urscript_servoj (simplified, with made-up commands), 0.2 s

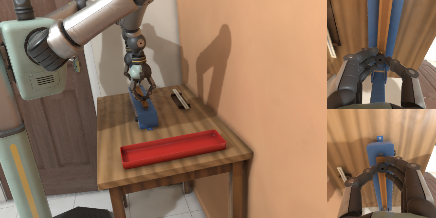R joints 123 31 -123 126 -62 14 19, 426 -144 137, 1 0 -100, -95 32 -1, 21, tips 0 -18 144, 23 17 145, 0 21 147, -23 15 146. L joints 112 26 -114 104 -71 16 148, 517 121 138, 0 -1 -100, -95 31 0, 21, tips 0 18 144, 23 -16 145, 0 -21 147, -23 -14 145. Torso joints 697. Base. Camera -81 -1224 554, 45 81 -38, 85 -52 -9
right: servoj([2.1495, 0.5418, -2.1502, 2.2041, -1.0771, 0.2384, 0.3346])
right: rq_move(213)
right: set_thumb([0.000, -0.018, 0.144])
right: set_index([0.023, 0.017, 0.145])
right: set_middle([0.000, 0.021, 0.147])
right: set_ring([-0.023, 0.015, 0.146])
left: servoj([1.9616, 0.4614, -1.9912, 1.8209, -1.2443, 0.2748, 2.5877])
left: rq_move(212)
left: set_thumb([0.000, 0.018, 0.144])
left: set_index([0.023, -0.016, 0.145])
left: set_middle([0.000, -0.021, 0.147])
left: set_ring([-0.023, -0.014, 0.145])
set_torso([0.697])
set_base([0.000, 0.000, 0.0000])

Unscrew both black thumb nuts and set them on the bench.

right: servoj([2.1650, 0.5057, -2.1236, 2.2361, -1.0692, 0.2523, 0.4069])
right: rq_move(243)
right: set_thumb([0.000, -0.012, 0.142])
right: set_index([0.023, 0.015, 0.145])
right: set_middle([0.000, 0.011, 0.144])
right: set_ring([-0.023, 0.014, 0.145])
left: servoj([1.9842, 0.5104, -1.9783, 1.9177, -1.2551, 0.2674, 2.5891])
left: rq_move(242)
left: set_thumb([0.000, 0.012, 0.142])
left: set_index([0.023, -0.014, 0.146])
left: set_middle([0.000, -0.014, 0.145])
left: set_ring([-0.023, -0.012, 0.145])
set_torso([0.696])
set_base([0.000, 0.000, -0.0001])
